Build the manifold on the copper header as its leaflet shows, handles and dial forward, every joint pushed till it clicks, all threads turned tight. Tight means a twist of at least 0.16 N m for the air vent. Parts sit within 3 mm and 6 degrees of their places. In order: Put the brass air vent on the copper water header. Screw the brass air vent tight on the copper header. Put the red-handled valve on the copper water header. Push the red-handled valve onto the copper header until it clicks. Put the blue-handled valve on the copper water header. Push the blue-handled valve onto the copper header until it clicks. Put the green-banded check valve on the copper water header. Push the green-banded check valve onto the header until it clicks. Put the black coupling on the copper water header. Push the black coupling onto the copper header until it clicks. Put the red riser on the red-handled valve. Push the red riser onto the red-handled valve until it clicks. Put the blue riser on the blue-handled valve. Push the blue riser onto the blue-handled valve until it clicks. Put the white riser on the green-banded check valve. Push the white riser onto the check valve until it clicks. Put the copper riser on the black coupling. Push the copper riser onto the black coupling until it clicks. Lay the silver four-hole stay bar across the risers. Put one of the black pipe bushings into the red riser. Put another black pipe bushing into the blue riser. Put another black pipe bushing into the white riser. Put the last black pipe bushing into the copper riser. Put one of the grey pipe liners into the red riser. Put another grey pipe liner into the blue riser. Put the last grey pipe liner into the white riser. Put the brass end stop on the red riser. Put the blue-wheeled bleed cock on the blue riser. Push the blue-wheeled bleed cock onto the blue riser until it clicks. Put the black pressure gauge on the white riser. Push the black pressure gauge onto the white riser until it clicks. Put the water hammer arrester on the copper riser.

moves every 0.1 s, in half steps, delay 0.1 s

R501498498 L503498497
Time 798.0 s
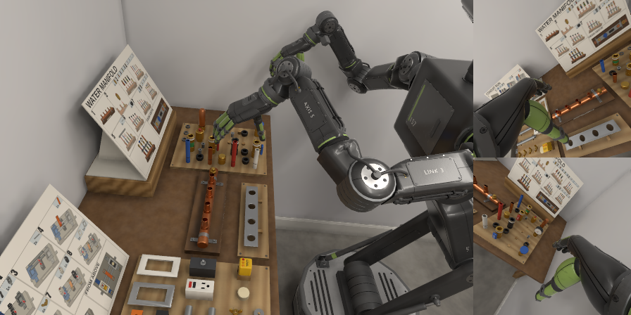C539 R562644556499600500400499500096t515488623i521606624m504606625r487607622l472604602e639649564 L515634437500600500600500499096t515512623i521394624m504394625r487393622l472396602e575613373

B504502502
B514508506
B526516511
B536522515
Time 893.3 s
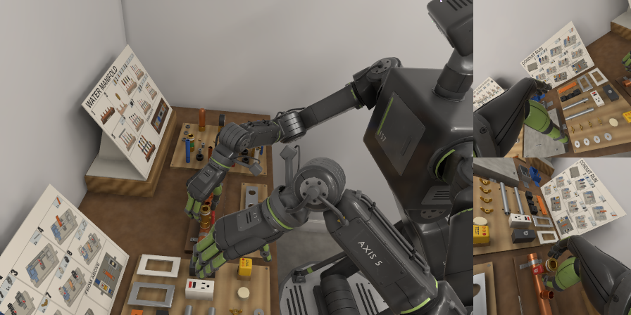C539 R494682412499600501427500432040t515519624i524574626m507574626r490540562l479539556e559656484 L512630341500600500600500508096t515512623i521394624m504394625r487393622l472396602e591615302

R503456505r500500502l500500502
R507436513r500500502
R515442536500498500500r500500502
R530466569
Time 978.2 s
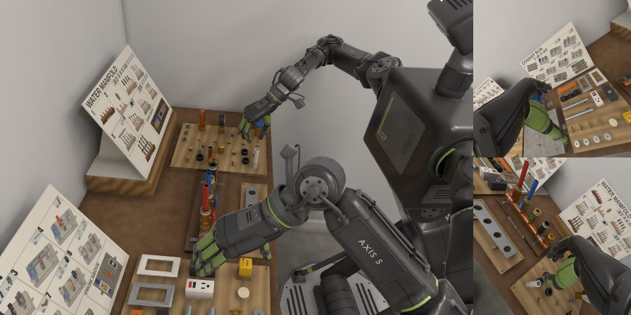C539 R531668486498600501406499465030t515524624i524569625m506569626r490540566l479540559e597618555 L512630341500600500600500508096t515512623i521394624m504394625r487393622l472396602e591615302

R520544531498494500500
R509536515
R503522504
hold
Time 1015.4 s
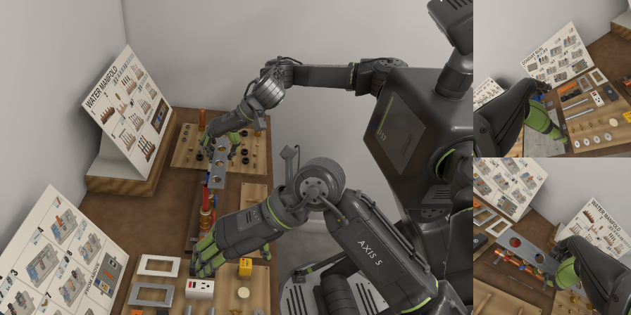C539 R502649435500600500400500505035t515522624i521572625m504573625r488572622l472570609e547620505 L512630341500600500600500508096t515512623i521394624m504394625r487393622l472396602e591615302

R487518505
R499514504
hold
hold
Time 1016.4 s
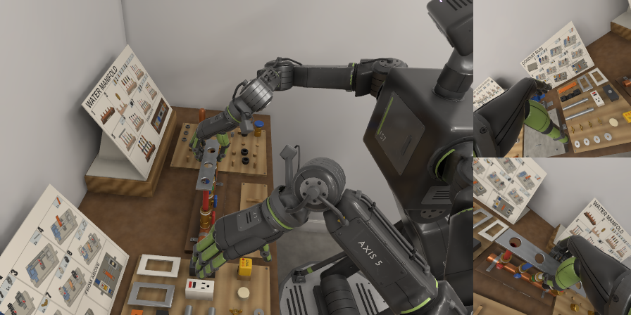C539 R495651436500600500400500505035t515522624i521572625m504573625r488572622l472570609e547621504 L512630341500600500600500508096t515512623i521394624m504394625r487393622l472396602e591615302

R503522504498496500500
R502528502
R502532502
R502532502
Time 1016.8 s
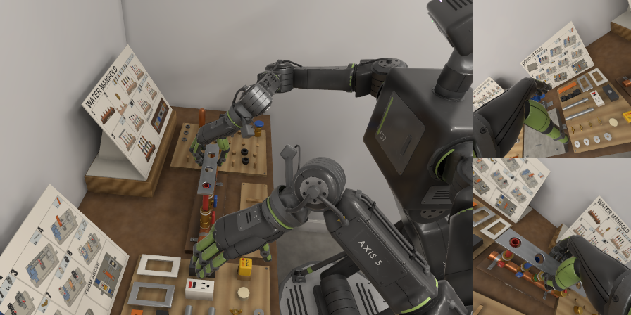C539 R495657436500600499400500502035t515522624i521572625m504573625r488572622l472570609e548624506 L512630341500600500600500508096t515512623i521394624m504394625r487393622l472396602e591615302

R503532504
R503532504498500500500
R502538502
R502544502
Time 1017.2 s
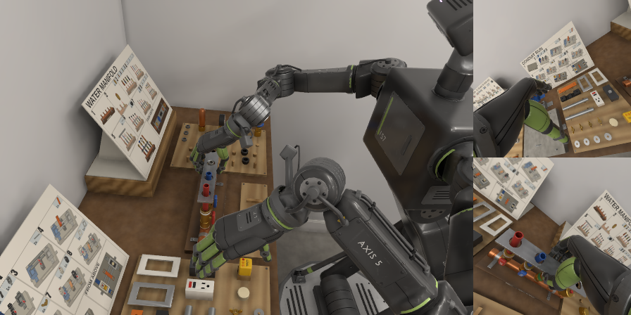C539 R495663436499600499400499502035t515522624i521572625m504573625r488572622l472570609e549628507 L512630341500600500600500508096t515512623i521394624m504394625r487393622l472396602e591615302

R502540502
R502534502500502500500e504512499
R502526502e502506498
R502516502
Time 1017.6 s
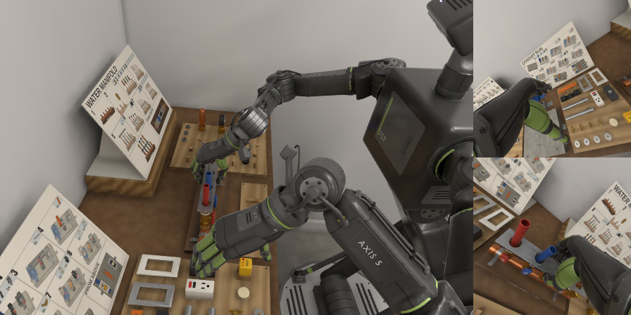C539 R495674436500600499400500503035t515522624i521572625m504573625r488572622l472570609e551633507 L512630341500600500600500508096t515512623i521394624m504394625r487393622l472396602e591615302

hold
hold
hold
hold
hold
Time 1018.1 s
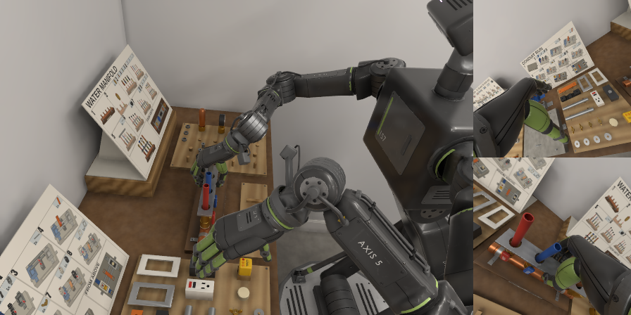C539 R496676436500600499400500503035t515522624i521572625m504573625r488572622l472570609e551633506 L512630341500600500600500508096t515512623i521394624m504394625r487393622l472396602e591615302

hold
R502494502
R500494502
hold
R500498502
R500500502500498500500
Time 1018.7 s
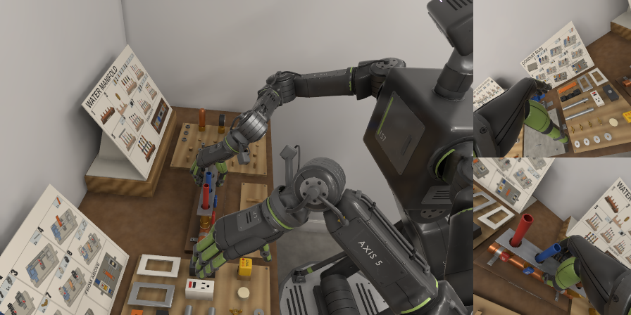C539 R495676436500600499400500503035t515522624i521572625m504573625r488572622l472570609e551633506 L512630341500600500600500508096t515512623i521394624m504394625r487393622l472396602e591615302

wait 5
R503498504t500508499i500495500m500498500r500499500
Rt501500500i500499500m500499500r500499500
Rt500498500i500502500m500502500r500502500l500502500
Rt500496500i500504500m500504500r500505500l500505500
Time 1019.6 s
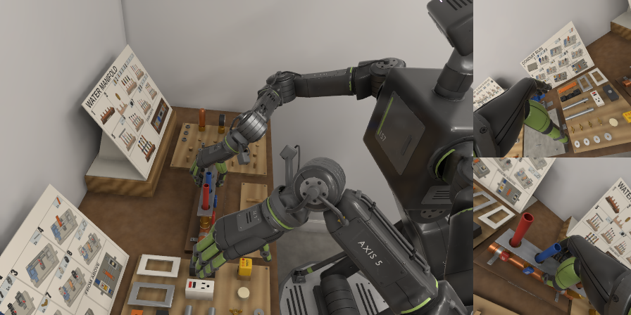C539 R495676436500600499400500502037t516521624i521573625m504573625r488573622l472570609e551633507 L512630341500600500600500508096t515512623i521394624m504394625r487393622l472396602e591615302

Rt499492500i500509500m500509500r500509500l500514500
Rt499492500i500506500m500506500
Rt500495500
Rm500501500
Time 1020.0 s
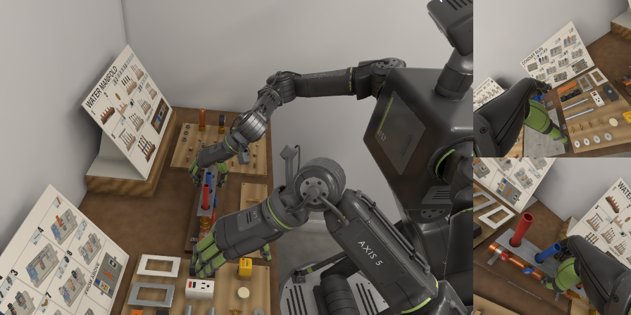C539 R495676436500600499400500502052t515514624i521580625m504581625r488581622l472582610e551633507 L512630341500600500600500508096t515512623i521394624m504394625r487393622l472396602e591615302

hold
hold
R502492502
R502482502
R502464502l501500500
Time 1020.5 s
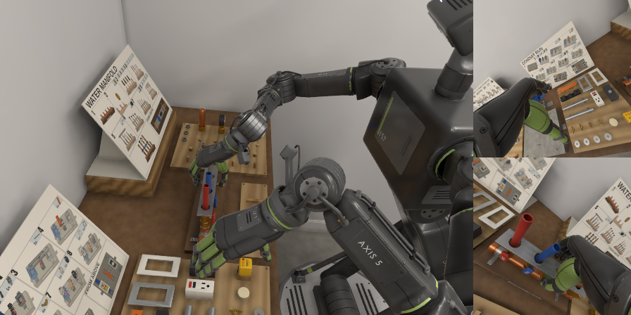C539 R495675436500600499400500502054t515512624i521581625m504581625r488582622l472584609e551633507 L512630341500600500600500508096t515512623i521394624m504394625r487393622l472396602e591615302

R500446502
R500436502
R502434502
R502442502
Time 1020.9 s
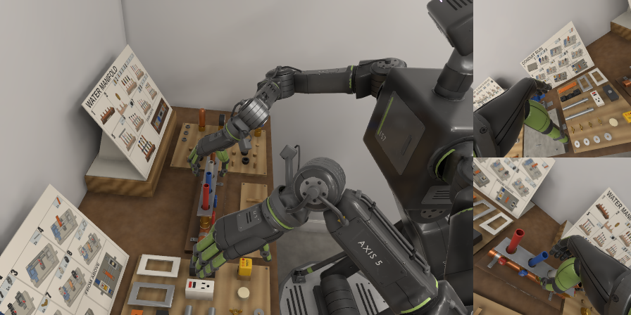C539 R495664436500600499400500502054t515512624i521581625m504581625r488582622l473584609e549629506 L512630341500600500600500508096t515512623i521394624m504394625r487393622l472396602e591615302

R502460502e491474496
R503476504
R503488504
hold
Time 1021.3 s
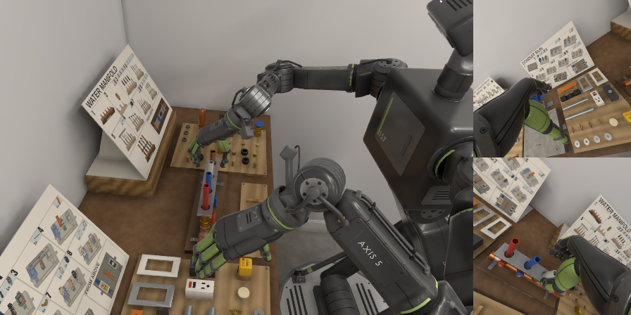C539 R495657436500600499400500502054t515512624i521581625m504581625r488582622l473584609e548624506 L512630341500600500600500508096t515512623i521394624m504394625r487393622l472396602e591615302

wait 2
Ri500502500
Rt500494501i501508501m500504501r500494498l500498500
Rt500486501i502515501m501512501r500477489l502482498
Rt500480499i502520499m502519500r501460465l505463485
Rt500483498i502513499m502519499r502468452l506461464
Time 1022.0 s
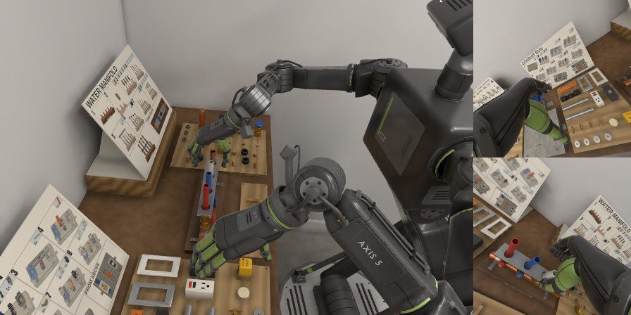C539 R495656436500600499400500502068t515505625i522590626m504587626r488572618l473578609e548624506 L512630341500600500600500508096t515512623i521394624m504394625r487393622l472396602e591615302

Ri501509498m501513499r502485463l503477458
Rr501498484l501495471
Rl500500486
Rt500499500r500501496
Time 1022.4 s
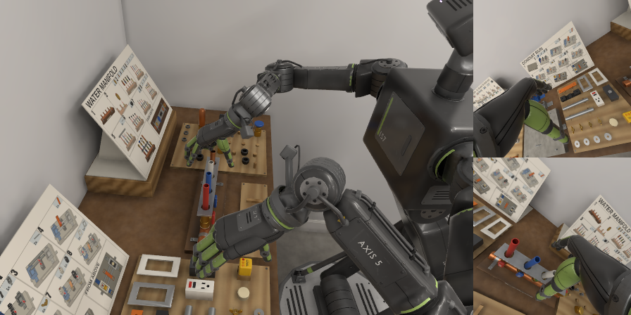C539 R495656436500600499400500502096t515488623i524605625m506606625r490539571l478539566e548624506 L512630341500600500600500508096t515512623i521394624m504394625r487393622l472396602e591615302

R501492504r500501496l500499497
R501480506
R508474519500506500500t500512502i500488501m500488500
R518478539500512500500t500514502
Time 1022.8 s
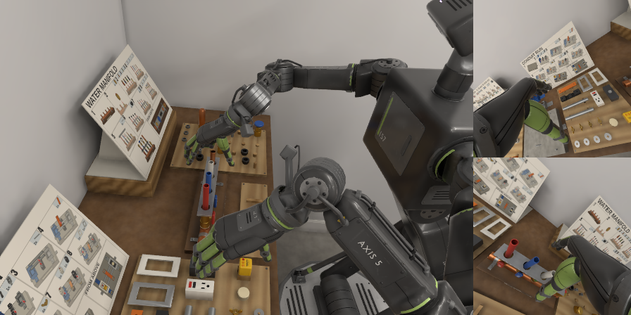C539 R495655436500600499400500502096t515488623i524605625m506606625r490540567l478539560e548623506 L512630341500600500600500508096t515512623i521394624m504394625r487393622l472396602e591615302

R527496562500518500500t500513501i500489500m500488500
R532520579500522500500i500491499m500488500
R536534589500526500500i500490500m500488500
R536538589502526500500t500503498i500489500m500488500
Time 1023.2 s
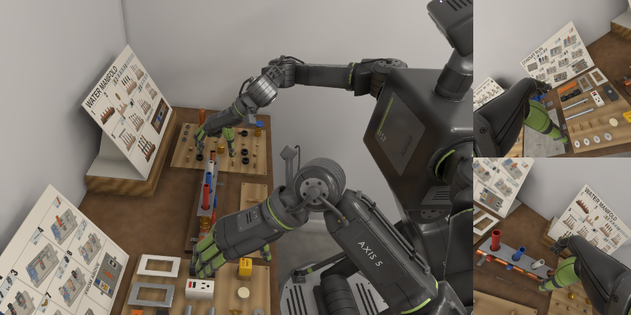C539 R500654448499600499401500515071t515504626i524589626m506590625r490540566l478539560e552624515 L512630341500600500600500508096t515512623i521394624m504394625r487393622l472396602e591615302

R536538587502526500500t500509499i500488500m500488500e542510559
R538540588502526498500t500511500i500495500m500495500
R538538588502526500500t500512500i500495500m500495500
R537538591500526500500t500502500i500498500m500498500
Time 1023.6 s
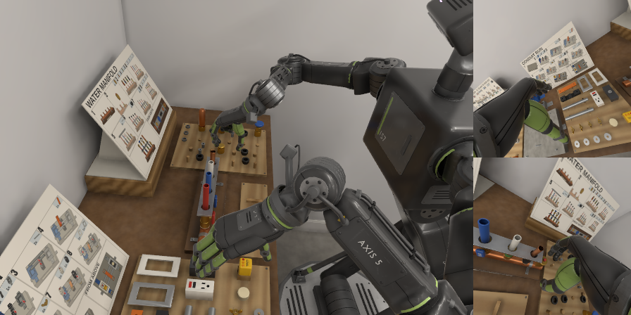C539 R507662465499600499405499532052t515509624i524576626m506577625r490540566l478539560e561627529 L512630341500600500600500508096t515512623i521394624m504394625r487393622l472396602e591615302

R536538589500526500500t500506499i500494499m500494499r500500498l501501498
R538538586502526500500t500504500i500499500m501499500r500500499l501500500
R538538586502526498500t500507499i500497499m500497499l500500499
R536538589500528498500t500501500i500502500m500502500r500500501l500500501e558484543
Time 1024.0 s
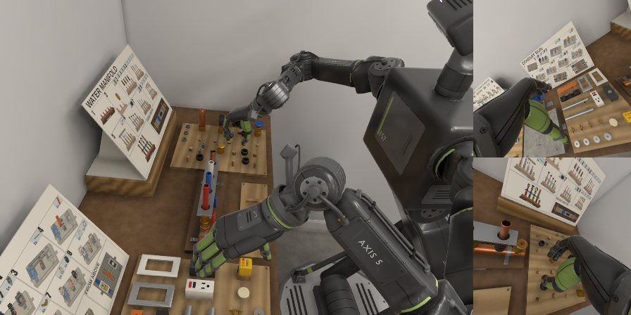C539 R516672487499600500415499552038t515519624i524572625m506572625r490540565l479539559e574628541 L512630341500600500600500508096t515512623i521394624m504394625r487393622l472396602e591615302

R535542585500526500500e554482536
R534550579502524500500
R527558562502518500500
R518564539500512500500
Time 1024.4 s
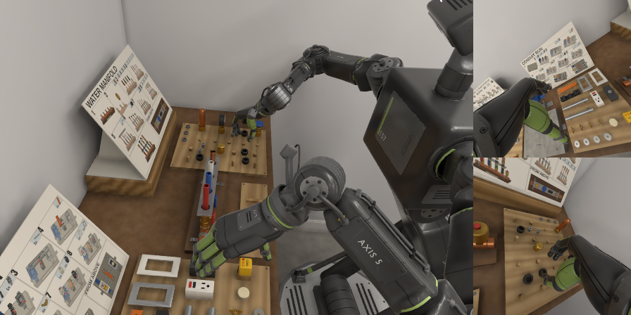C539 R522680503500600500425500566038t515520624i524573625m506573625r490540566l479539560e587625549 L512630341500600500600500508096t515512623i521394624m504394625r487393622l472396602e591615302

R510556518500506500500
R503540505
R502522500
R502508500
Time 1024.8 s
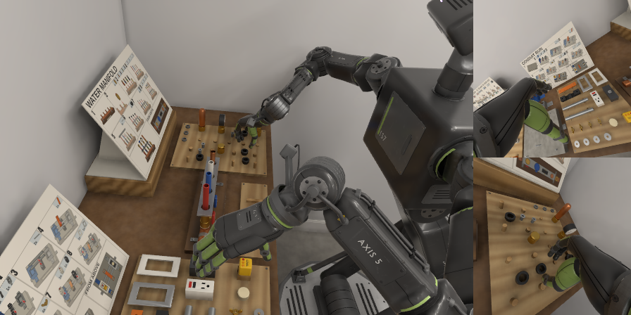C539 R526693511500600501430500572038t515520624i524573625m506574625r490540566l479539560e590627550 L512630341500600500600500508096t515512623i521394624m504394625r487393622l472396602e591615302

hold
hold
hold
hold
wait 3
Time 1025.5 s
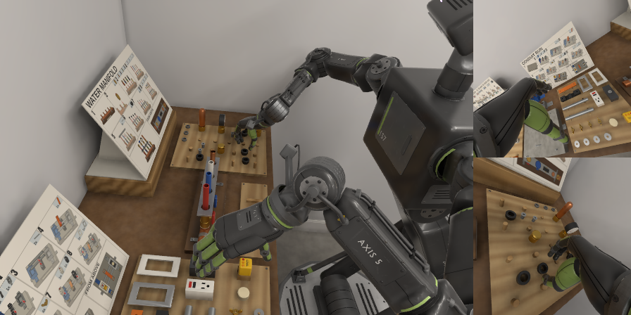C539 R526695511500600501430499572038t515520624i524573625m506574625r490540566l479539560e590628550 L512630341500600500600500508096t515512623i521394624m504394625r487393622l472396602e591615302

R502498498
hold
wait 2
R504512499
R504526499
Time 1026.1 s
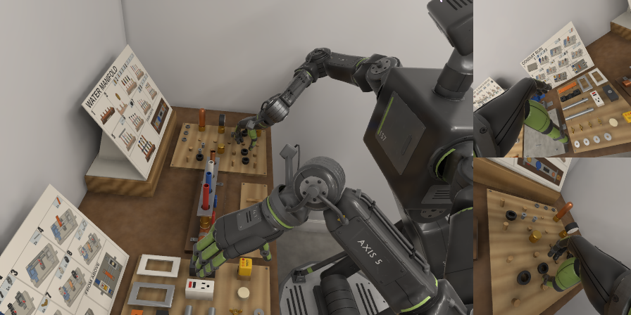C539 R525695511500600501430499572038t515520624i524573625m506574625r490540566l479539560e590628550 L512630341500600500600500508096t515512623i521394624m504394625r487393622l472396602e591615302

R502532500
R502530500
R502516502
R504504501498502502500
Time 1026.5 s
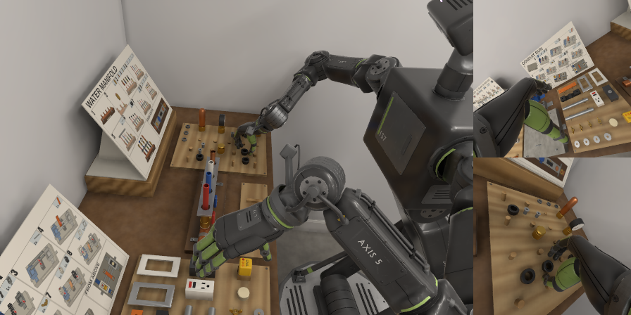C539 R526702511500600501430499572039t515520624i524573625m506574625r490540566l479539560e589631549 L512630341500600500600500508096t515512623i521394624m504394625r487393622l472396602e591615302

hold
R502498500500500500500t500505500i500495500m500495500
Rt500501500i500500501m500499500
Rt500506500i500498500m500498500r500500498l500500499
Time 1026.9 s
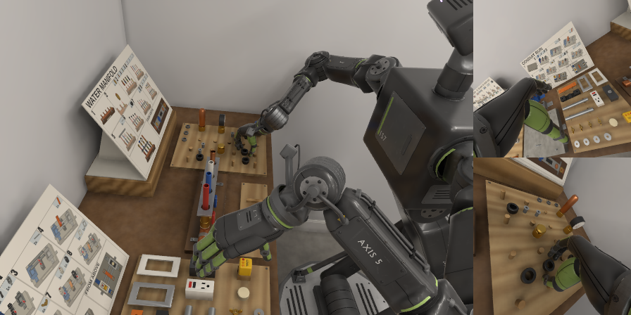C539 R526703511499600501431499572038t515520624i524573625m506573625r490540566l479539560e590631549 L512630341500600500600500508096t515512623i521394624m504394625r487393622l472396602e591615302

Rt500503500i500495500m500496500r499500500l501500500
Rr500500501l501500500
Rt500503500i500495500m500496500r500500501l500500501
Ri500496500m500496500
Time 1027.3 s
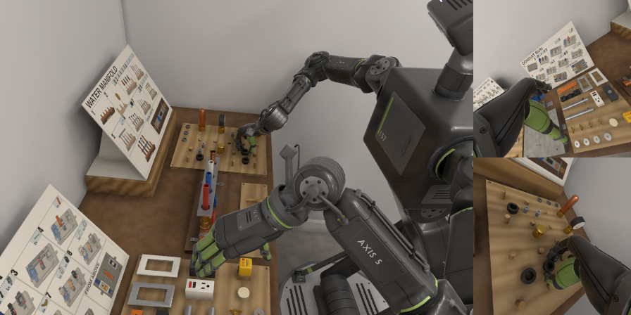C539 R526703511500600501431499572027t515525624i524567625m506568625r490540566l479539559e590631549 L512630341500600500600500508096t515512623i521394624m504394625r487393622l472396602e591615302

Rt500503500
Rt499500500i500499500m501500500
Rt500506499i500497499m500499499r500500499l500500499
Rt501511497i499495498m500496498r500500497l501500497
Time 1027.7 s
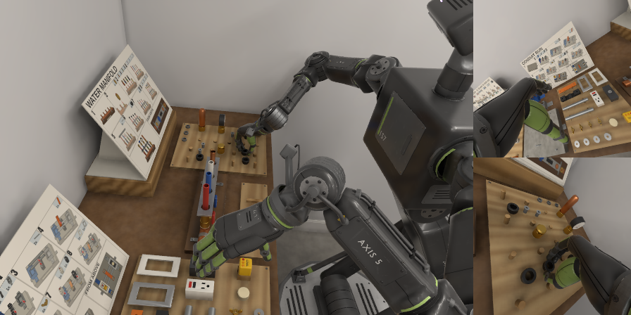C539 R526703511500600501431499572023t515527624i524565626m506565625r490540566l479539560e590631549 L512630341500600500600500508096t515512623i521394624m504394625r487393622l472396602e591615302

Rt502513496i499494498m499494498
Ri499494498r500500497l501501497
Rt501512497i499492498m500494498r500500497l501500497
Rr500500497l500500498
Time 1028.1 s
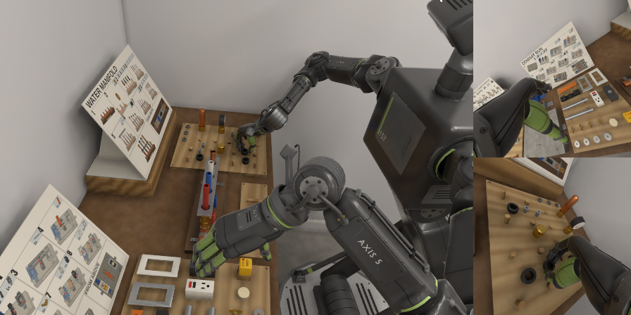C539 R526703511500600501431499572020t515529623i524564625m506565625r490540563l479540557e590631549 L512630341500600500600500508096t515512623i521394624m504394625r487393622l472396602e591615302

Rr500500497l500500498
hold
R502496500i499493498r500501497l500501498
R502488500
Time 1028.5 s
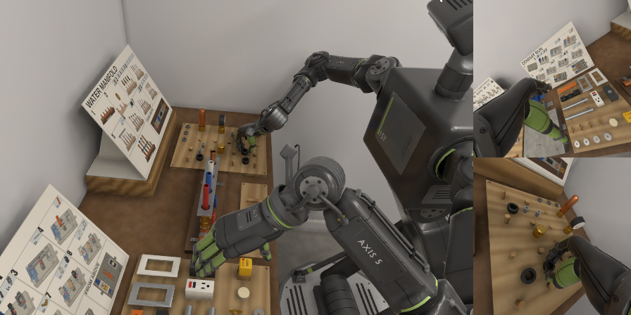C539 R526703511500600501431499572020t515529624i524564625m506564625r490540560l479540554e590631549 L512630341500600500600500508096t515512623i521394624m504394625r487393622l472396602e591615302

R502478500
R502468500t502513497r500501498l500501498
R500458500
R496440493500498500500e495478505
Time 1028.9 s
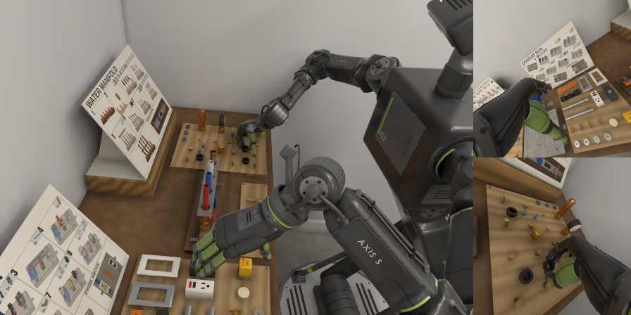C539 R526698511500600501431499572020t515529624i524564625m506564625r490541557l478541552e590630549 L512630341500600500600500508096t515512623i521394624m504394625r487393622l472396602e591615302

R496426480500494500500r499502499e488478500
R490420459500490500500e474488491
R484424440500486500500e459500480
R476436423500484500500e442510465
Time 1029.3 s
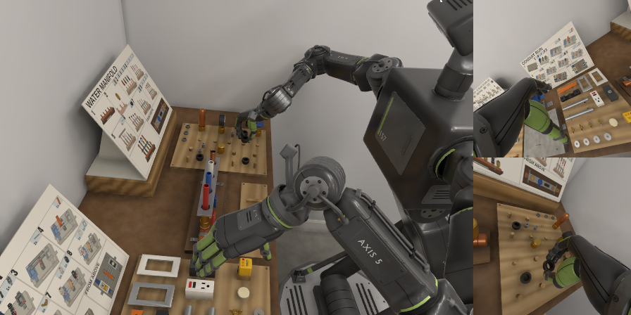C539 R524684506500600501428499569020t515529624i524564625m506564625r490543556l478542551e588626550 L512630341500600500600500508096t515512623i521394624m504394625r487393622l472396602e591615302

R472450414500482500500e434514456
R472456410500480502500
R473458407500478502500
R473460407500480500500
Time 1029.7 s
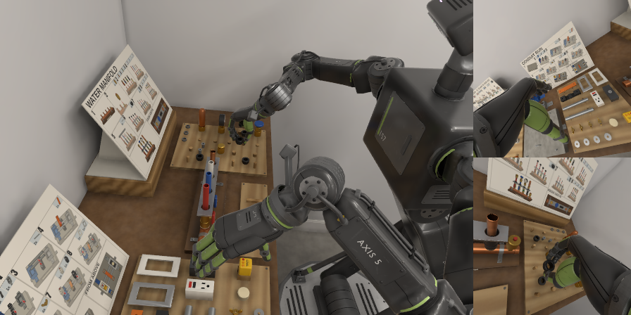C539 R518672487499600500419499559020t515529624i524564625m506564625r490543556l478542551e574628541 L511630341500600500600500508096t515512623i521394624m504394625r487393622l472396602e591615302

R473458406500480500500
R473458407500480502500e440494435
R474460409500480502500e443486432
R474460409500478502500e449486429
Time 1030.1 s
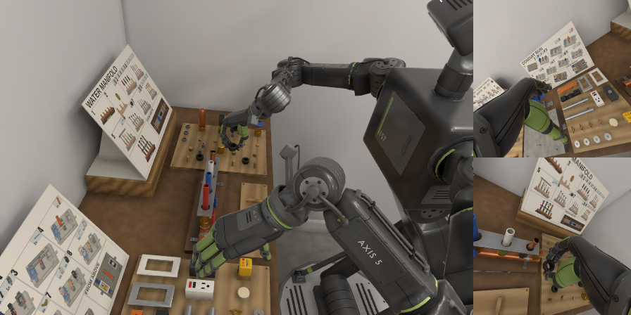C539 R511663464499600501410498544020t515529624i524564625m506564625r490543556l478542551e560629526 L512630341500600500600500508096t515512623i521394624m504394625r487393622l472396602e591615302

R471460408498478502500e453482428
R471458408498480502500
R474458409500480500500
R474458409500480500500
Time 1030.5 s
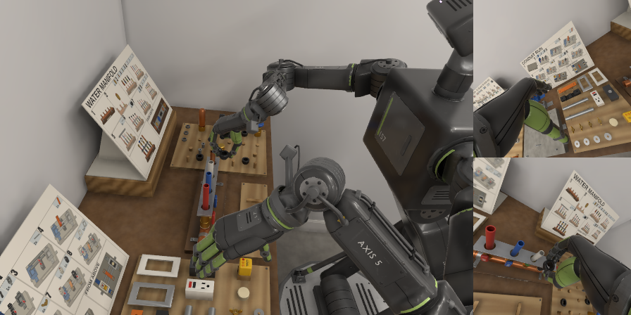C539 R504654444498600501404498529020t515529624i524564625m506564625r490543556l478542551e550625510 L512630341500600500600500508096t515512623i521394624m504394625r487393622l472396602e591615302

R474460409498480502500
R474460409498480502500
R474462411498480502500
R479480425498482502500e490478439
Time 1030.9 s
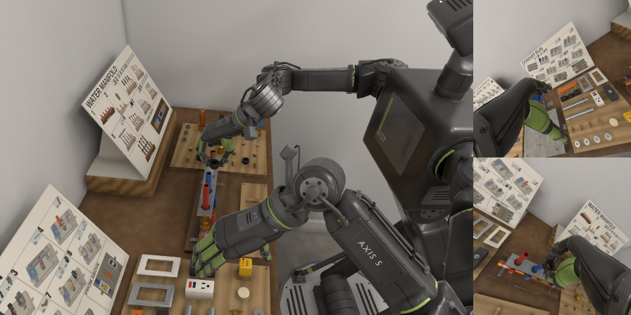C539 R498646423498600501401498514020t515529624i524564625m506564625r490543556l478542551e543620493 L512630341500600500600500508096t515512623i521394624m504394625r487393622l472396602e591615302

R482502440498486502500e495488454
R489516467498492502500
R498524490
R502516502
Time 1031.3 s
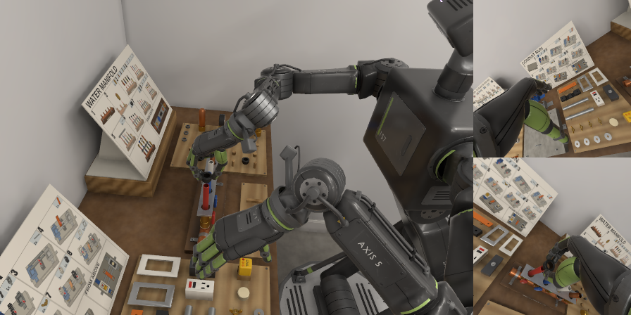C539 R494647412497600500400497506020t515529624i524564625m506564625r490543556l478542551e542617483 L512630341500600500600500508096t515512623i521394624m504394625r487393622l472396602e591615302

hold
hold
hold
hold
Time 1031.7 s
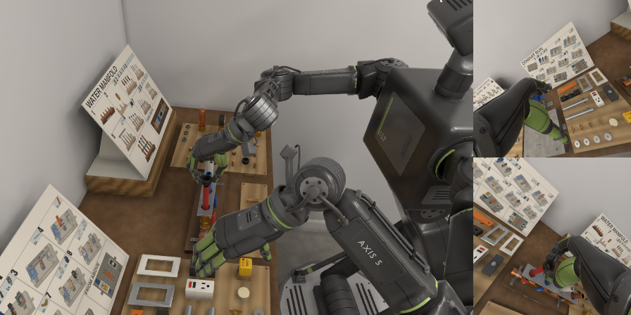C539 R494648412497600500400497506020t515529624i524564625m506564625r490543556l478542551e542618483 L512630341500600500600500508096t515512623i521394624m504394625r487393622l472396602e591615302

hold
R501498504
hold
hold
Rt503513496
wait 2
